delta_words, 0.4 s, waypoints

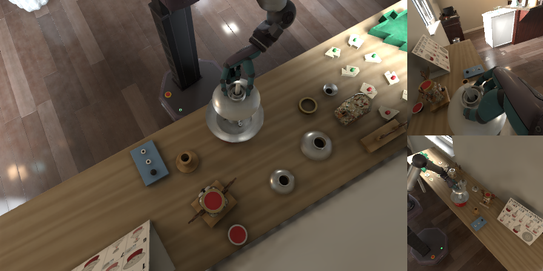R 54 653 366, -3 68 -73, -100 1 5, 33, tips 16 13 124, 16 78 125, 6 45 62, -10 43 56, -22 42 51. Base. Camera 1776, -6 94 33, 100 7 0

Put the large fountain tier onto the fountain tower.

R right 1 down 56 away 1 tipaway 0 close 15t502523496i502477495m500500500r500499500l501500501
